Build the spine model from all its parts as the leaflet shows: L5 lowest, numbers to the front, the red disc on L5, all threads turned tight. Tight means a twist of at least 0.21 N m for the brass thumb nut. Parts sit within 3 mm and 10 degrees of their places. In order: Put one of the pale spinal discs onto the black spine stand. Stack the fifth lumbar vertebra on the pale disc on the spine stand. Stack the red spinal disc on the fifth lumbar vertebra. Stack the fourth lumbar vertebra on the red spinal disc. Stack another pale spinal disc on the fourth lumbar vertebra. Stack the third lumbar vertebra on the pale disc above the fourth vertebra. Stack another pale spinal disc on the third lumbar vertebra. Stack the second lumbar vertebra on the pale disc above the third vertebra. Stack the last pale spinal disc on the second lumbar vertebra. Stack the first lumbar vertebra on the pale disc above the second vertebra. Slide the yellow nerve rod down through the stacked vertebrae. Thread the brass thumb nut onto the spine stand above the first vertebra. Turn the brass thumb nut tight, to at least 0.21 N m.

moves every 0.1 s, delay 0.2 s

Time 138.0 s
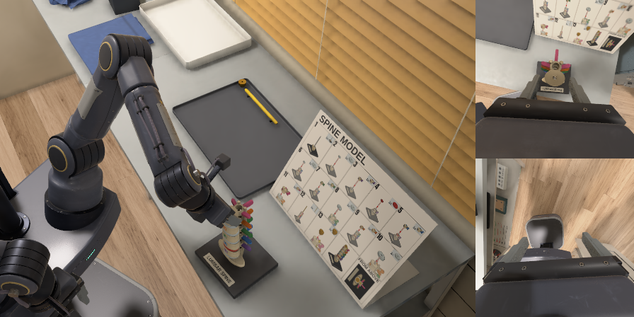C549 R411737352500600500446500416110e335661356 L489736417538587532564500423059e436668469

L493490522496476504494
L495497531494469504500
L496500535493465504494
L497502536493465503500
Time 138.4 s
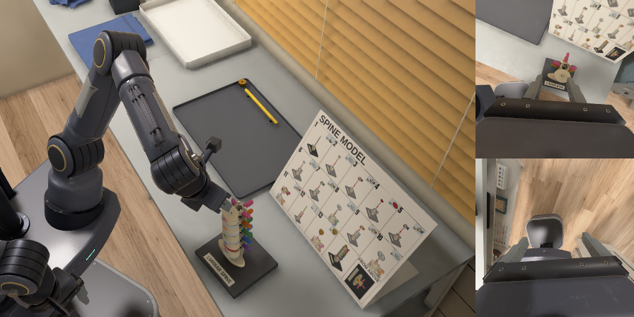C549 R411737352500600500446500416110e335661356 L485730423525590536583499444049e434667471

L499502535492464502494
L499503535492464501500
L501503534492464500494
L502504533492465499500
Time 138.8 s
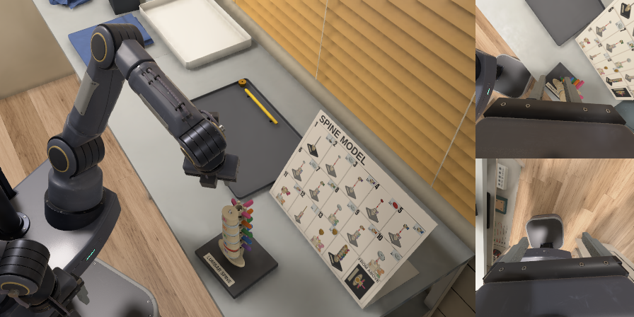C549 R412737352500600500446500416110e335661356 L485731438502594533600500494037e431666478

L504504533492464497500
L504505534492464496500
L506506534493464496500
L508506533494464495500
